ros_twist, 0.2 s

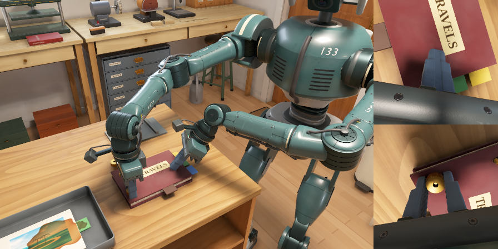R 630 -206 38, 0 0 -100, -40 -92 0, 23. L 481 -183 41, 41 -40 -82, -69 -72 0, 0. Base. Camera 956 269 617, -63 -54 -55, -66 75 1

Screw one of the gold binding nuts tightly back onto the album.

right_twist: {linear: {x: 0.000, y: 0.000, z: 0.000}, angular: {x: 0.00, y: 0.00, z: -2.14}}
right_gripper: {position: 0.013}
left_twist: {linear: {x: 0.000, y: 0.000, z: 0.000}, angular: {x: 0.00, y: 0.00, z: 0.00}}
left_gripper: {position: 0.000}
cmd_vel: {linear: {x: 0.000, y: 0.000}, angular: {z: 0.00}}
